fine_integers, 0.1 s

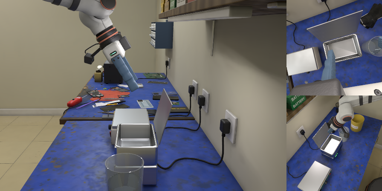R 491 -500 295, 36 -36 -86, -70 -71 0, 96. Camera -47 -1032 446, 71 65 -26, 68 -74 1
49107,-49950,29464,26353,-10852,7209,9600

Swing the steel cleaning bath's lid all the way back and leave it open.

48825,-49715,29624,26401,-10870,7067,9600
